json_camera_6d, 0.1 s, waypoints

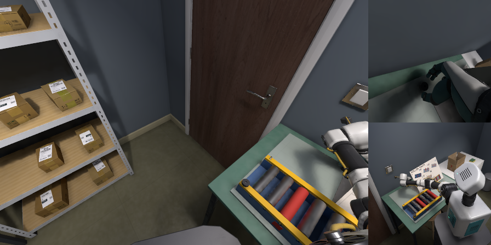R 709 186 663, 0 71 70, 97 18 -18, 42, tips 15 18 125, 24 75 125, 6 75 125, -10 40 66, -21 39 60. Base. Camera 653, 0 -71 -71
{"arm": {"position": [0.709, 0.186, 0.663], "rotation": [0.254, -0.679, 0.689, 0.967, 0.175, -0.183], "gripper": 0.042, "thumb": [0.015, 0.018, 0.125], "index": [0.024, 0.075, 0.125], "middle": [0.006, 0.075, 0.125], "ring": [-0.010, 0.040, 0.066], "little": [-0.021, 0.039, 0.060]}, "base": [0.000, 0.000, 0.000]}

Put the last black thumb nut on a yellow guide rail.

{"arm": {"position": [0.709, 0.199, 0.676], "rotation": [0.253, -0.680, 0.689, 0.967, 0.175, -0.183], "gripper": 0.041, "thumb": [0.015, 0.019, 0.124], "index": [0.024, 0.075, 0.125], "middle": [0.006, 0.075, 0.125], "ring": [-0.010, 0.040, 0.066], "little": [-0.021, 0.039, 0.059]}, "base": [0.000, 0.000, 0.000]}
